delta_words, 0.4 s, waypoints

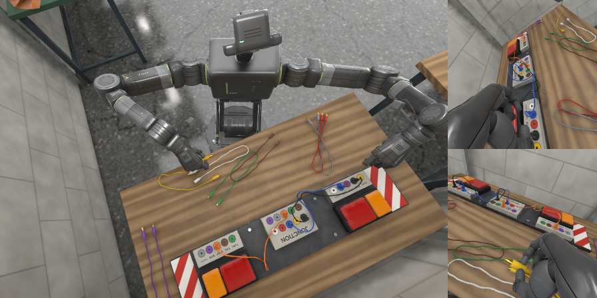R -106 798 214, 34 92 18, 46 0 -89, 1, tips 19 34 107, 18 55 110, 7 46 62, -10 44 56, -22 42 51. L 507 739 203, 0 100 0, 75 0 66, 15, tips 17 -26 107, 17 -68 107, 6 -43 74, -10 -40 66, -21 -39 59. Base. Camera 1781, -3 95 31, 100 4 0

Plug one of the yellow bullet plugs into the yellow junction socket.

R left 1 close 1t503528477i508469470m500500500r500500499l501500500 L right 0 open 1t500500500i500500500m500500500r500500499l500500499 B502500526
